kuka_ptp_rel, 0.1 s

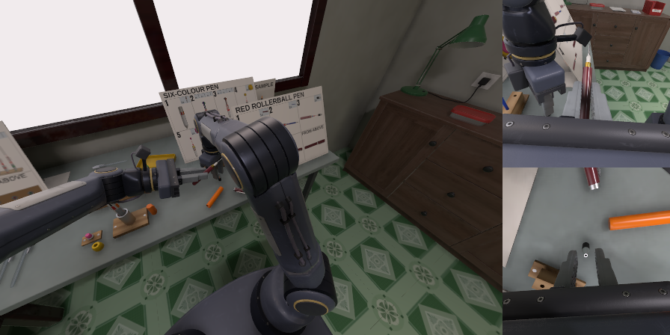R joints -49 39 -54 84 12 71 -36, 500 -141 41, 1 1 -100, -57 82 0, 24. L joints -8 25 11 103 63 57 66, 419 -77 150, -6 -96 -26, -100 7 0, 12. Torso joints 290. Base. Camera 44 -39 526, 62 -34 -71, -48 -88 0

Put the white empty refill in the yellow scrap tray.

R: PTP_REL {A1 -2.58, A2 -1.71, A3 -2.64, A4 -0.53, A5 0.71, A6 0.81, A7 5.58}
R: GRIP(17.9)
L: PTP_REL {A1 0.05, A2 0.10, A3 0.00, A4 0.05, A5 0.04, A6 -0.03, A7 -0.16}
L: GRIP(0.2)
SET_torso({t1 0.9})
